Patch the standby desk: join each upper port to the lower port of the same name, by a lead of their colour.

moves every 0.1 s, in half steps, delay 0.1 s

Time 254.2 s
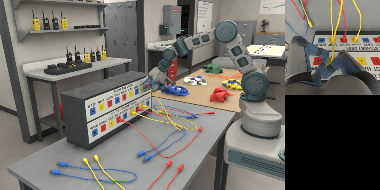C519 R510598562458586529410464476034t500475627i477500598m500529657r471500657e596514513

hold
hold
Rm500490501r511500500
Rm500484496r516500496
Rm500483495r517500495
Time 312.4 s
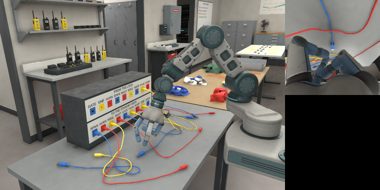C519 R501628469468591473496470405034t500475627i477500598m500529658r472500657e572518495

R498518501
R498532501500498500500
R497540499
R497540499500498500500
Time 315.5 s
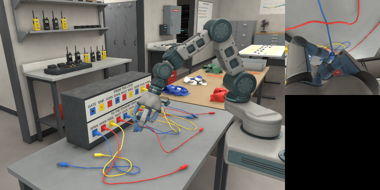C519 R496609469463590478481470406026t500475627i477500598m500520657r480500657e579512494

R455444499502548499500
R455446499500548500500
R452446499500548500500
R451448500500548500500
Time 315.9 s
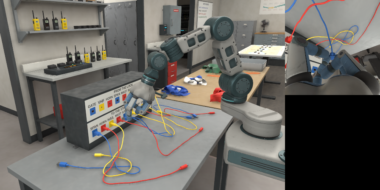C519 R486597470458591492450470419026t500475627i477500598m500520657r480500657e579510490

R450450498500548500500e463510471
R449450501503550501500e455514464
R447450502503550501500
R443452502501548502500
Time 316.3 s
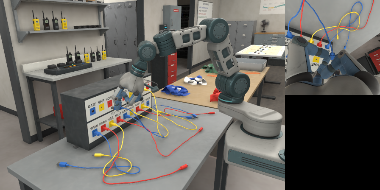C519 R475586470459591508424470443026t500475627i477500598m500520657r480500657e571511483

R439456504501546502500
R442462509501542502500
R447472509502534499500
R460484511502522499500
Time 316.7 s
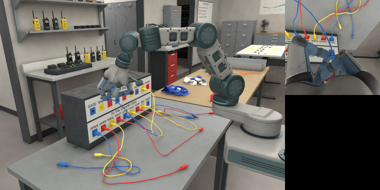C519 R463577472463591520409470471026t500475627i477500598m500520657r480500657e557515474

R471496511503510501500
R487500510
hold
hold
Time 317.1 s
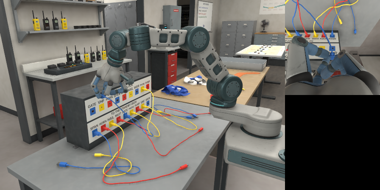C519 R458576474465591524407470477026t500475627i477500598m500520657r480500657e548518468

R500500500
hold
R500500500500502500500
hold
R500500500500500500500
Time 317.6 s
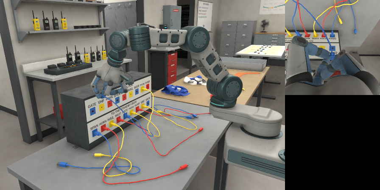C519 R458576474465591524407470477026t500475627i477500598m500520657r480500657e548518468

hold
hold
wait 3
R498512501
R497526502500502500500
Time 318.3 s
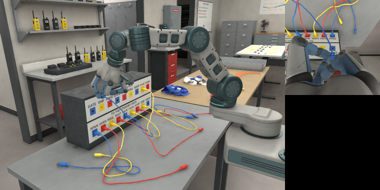C519 R458576474465591524407470477026t500475627i477500598m500520657r480500657e548518468

R494550506500504500500
R491570505498506501500
R491572505
R490560506498504501500
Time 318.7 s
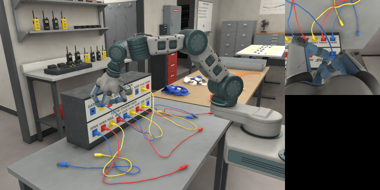C519 R457588475466591525407470481026t500475627i477500599m500520657r480500657e547521469

R486542508
R482526513
R481512514
R481502514
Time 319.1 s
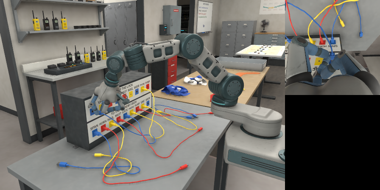C519 R453596477466591525406470482026t500475627i477500598m500520657r480500657e544525471

R484500512
R487498510
R491498505
hold
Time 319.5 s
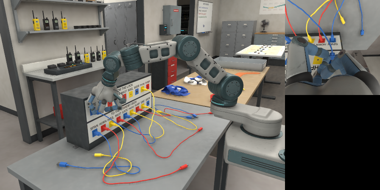C519 R450596479466591525406470482026t500475627i477500598m500520657r480500657e541526471

hold
hold
R494500506
R490500511
R487500513
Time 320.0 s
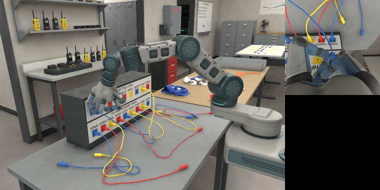C519 R450596479466591525406470482026t500475627i477500598m500520657r480500657e541527471

R486502516e491512505
R486502516e491514505
R485502518
R483502522
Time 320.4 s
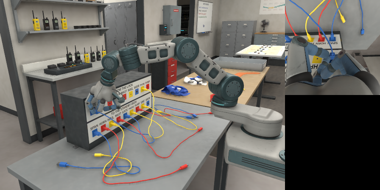C519 R449596480466591524406470481025t500475627i477500598m500520656r480500657e540528471

R480502524
R481502526
hold
hold
R482502525
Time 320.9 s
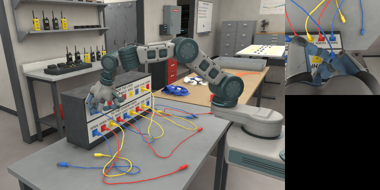C519 R449596480467591524406471481025t500475627i477500598m500519656r480500656e539529471

R483502527
R481502530
R478502532
hold
R483504529
hold
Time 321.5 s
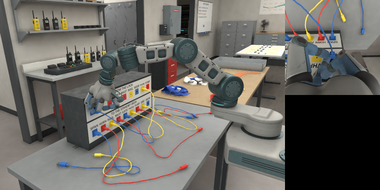C519 R448596481467591524406471480025t500475627i477500598m500519656r480500656e538529472

hold
R482506525
R480508524
hold
hold
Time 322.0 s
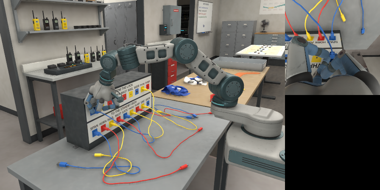C519 R448596481466591524406470481024t500475627i477500598m500519656r480500657e538529471

hold
R485506521
R488506519
R491506515
R494504513
R498504508
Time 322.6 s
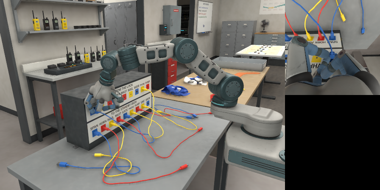C519 R448596481466591525407470481024t500475627i477500598m500519656r480500657e539529471

R501504506
R502502503
R506502501
R504500500
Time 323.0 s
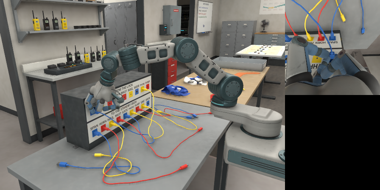C519 R448596481466591525407469482025t500475627i477500598m500519656r479500657e540528471

hold
R502500499
hold
Rm500481490r522500488
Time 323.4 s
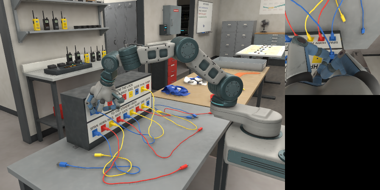C519 R449596480466591525406470482024t500475627i477500598m500519656r478500657e540528471

Rm500501498r499500498
Rm500510499r489500499
R501500502r490500498
Rm500510498r490500498
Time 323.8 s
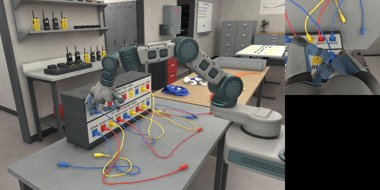C519 R449596480466591525406470482029t500475627i477500598m500523655r473500657e540528471

Rm500507500r497500500
Rm500502502r502500502
Rm500499503r504500502
Rm500493502
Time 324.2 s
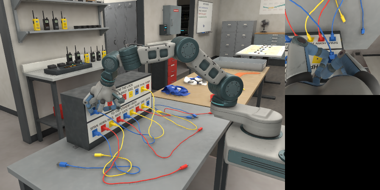C519 R449596480466591525406470482036t500475627i477500598m500531655r469500657e540528471

Rm500497502
Rm500499501r501500500
Rm500502500
hold
Rm500501500
R502500499
R505500497
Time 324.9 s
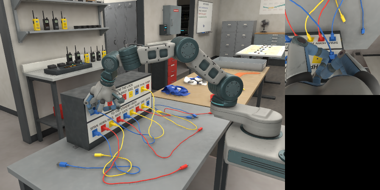C519 R449596480466591525406470482034t500475627i477500598m500528657r471500657e540528471

R509502495500498500500
R515506491500496500500
R520508487502494499500
R516506488
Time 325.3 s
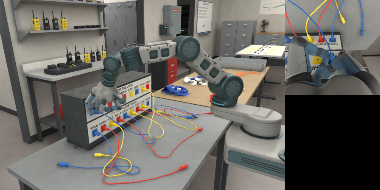C519 R451597479466591524407470481034t500475627i477500598m500528658r471500657e542527472

R509504492500498500500
R505502497
hold
hold
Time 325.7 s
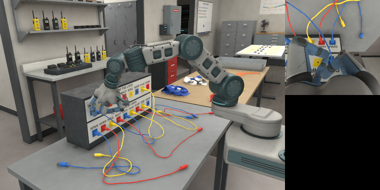C519 R453598477465591524407470479034t500475627i477500598m500528658r471500657e544526472

hold
Rm500490500r511500500
Rm500483495r517500495
Rm500482494r518500495
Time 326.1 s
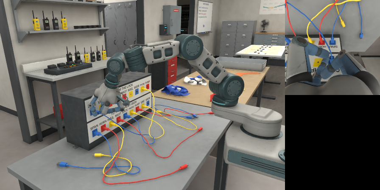C519 R453598477465591524407470479030t500475627i477500598m500525658r475500658e544526472

Rm500480491r521500490
Rm500481489r520500488
Rm500480488r521500487
Rm500480487
hold
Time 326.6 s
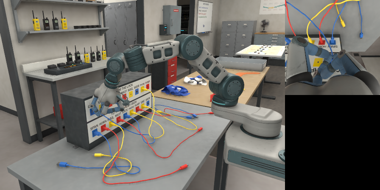C519 R453598477465591524407470479019t500475627i477500598m500513654r486500654e544526472

hold
R497498499
R496496500
R493496504
R491496508500498500500
R488498512
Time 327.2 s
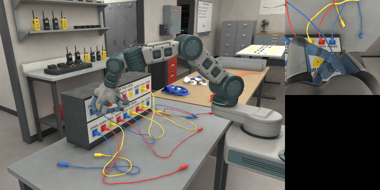C519 R453598477466591524407470479018t500475627i477500598m500513654r487500654e543526472

R487498513
R483498515
R481498519
R480500521
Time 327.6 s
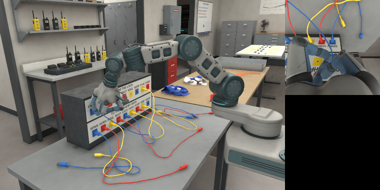C519 R452597478466591524407471478018t500475627i477500598m500513654r487500653e542527472

R480500524
R485502521
hold
hold
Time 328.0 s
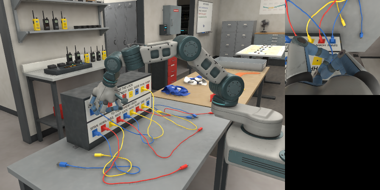C519 R451597479466591523407471477018t500475627i477500598m500512653r488500653e542527472

hold
R489502516
R491502512
R494502509
R498502504
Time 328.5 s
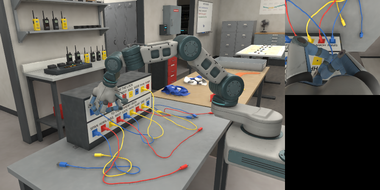C519 R451597479466591523407471477018t500475627i477500598m500512653r488500653e542527472

R500502500
R503502498
hold
R503500498
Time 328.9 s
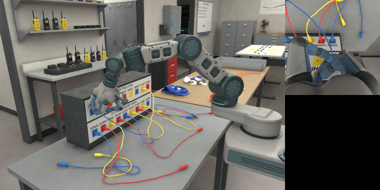C519 R452597478465591524407470478018t500475627i477500598m500513654r488500653e543526472

R502500496
hold
Rm500500497r500500497
Rm500510499r490500499
hold
R502500499m500510499r490500499
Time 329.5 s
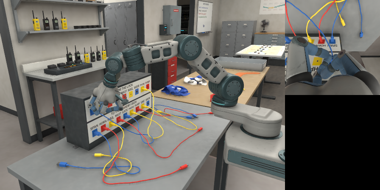C519 R452597478465591524407470478022t500475627i477500598m500517652r483500652e543526472

R502500503m500511500r490500498
Rm500510501r490500501
Rm500506503r494500503
Rm500502504r499500504
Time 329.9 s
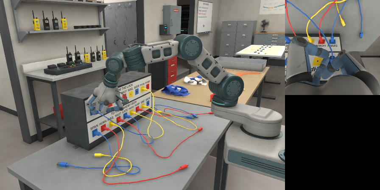C519 R452597478465591524407470478034t500475627i477500599m500529653r471500652e543526472

Rm500499504r502500504
Rr501500503
Rr501500502
hold
hold
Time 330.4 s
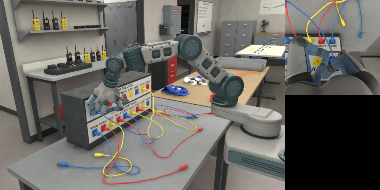C519 R452597478465591524407470478034t500475627i477500598m500529657r471500657e543526472

R507484493
R515464486
R519432477500494500500
R515418467499490498500
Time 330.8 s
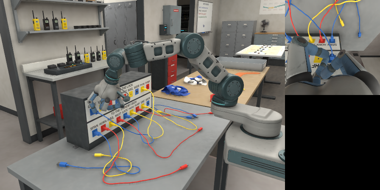C519 R454592476465591524407470477034t500475627i477500599m500529657r472500657e545524471

R501462448498484497500
R485526434498480497500e483518480
R484580451500480496500e482534494
R492610479498480497500
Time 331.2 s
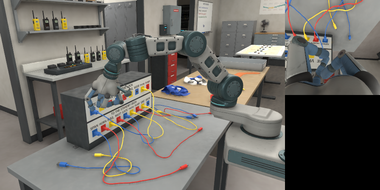C519 R453589464464592518410472466034t500475627i477500598m500529657r472500657e546522468

R498622497497480499500
R501624502497482499500
R504616502499486498500
R502600503499490498500
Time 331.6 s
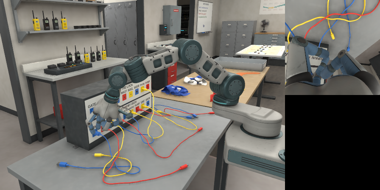C519 R453614463464592513415473454034t500475627i477500598m500529657r472500657e543530470

R501570502497494499500
R501542502
R501518502500498500500
R503506501500498500500
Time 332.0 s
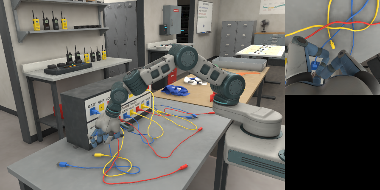C519 R453627463464593511417473451034t500475627i477500598m500529657r472500657e539536471

hold
R500500500
hold
hold
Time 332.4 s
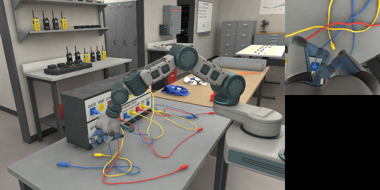C519 R453628463464593511417473451034t500475627i477500598m500529657r472500657e539536471

hold
R500502496
R498508489
R497522483
R495534484
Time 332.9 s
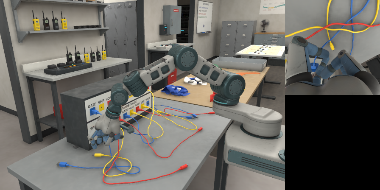C519 R453629462464593511417473451034t500475627i477500598m500529657r472500657e539536470

R499540494
R503536505e495526503
R505526516e499518510
R507516519
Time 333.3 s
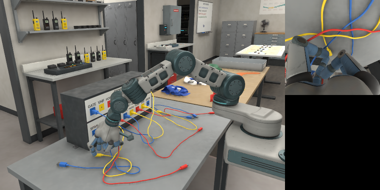C519 R453636460464593511417474451034t500475627i477500598m500529657r472500657e537541469

R505514511
R501514506
R499512503
R500508500
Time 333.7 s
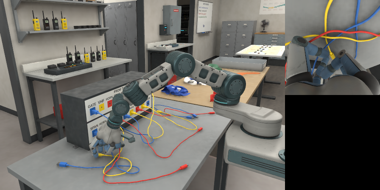C519 R453640463464593511417473451034t500475627i477500598m500529657r472500657e537542470

hold
hold
hold
Rm500490501r510500501
Rm500484496r516500496
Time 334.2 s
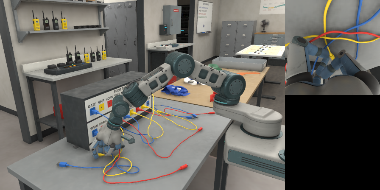C519 R453641463464593511417473451034t500475627i477500598m500528657r472500657e536543470

Rm500483495r517500495
Rm500481492r520500490
Rm500480489r521500488
Rm500479488r521500488
